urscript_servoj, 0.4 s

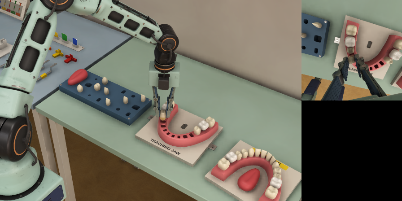R joints -20 48 -47 95 41 56 107, 549 -109 95, 0 0 -100, 52 -85 0, 21. Torso joints 404. Base. Camera -326 -671 1002, 63 44 -64, 58 -81 1
servoj([-0.3528, 0.8400, -0.8142, 1.6516, 0.7126, 0.9704, 1.8740])
rq_move(216)
set_torso([0.404])
set_base([0.000, 0.000, 0.0000])

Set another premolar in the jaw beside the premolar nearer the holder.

servoj([-0.3474, 0.8501, -0.8051, 1.6535, 0.7203, 0.9586, 1.8685])
rq_move(255)
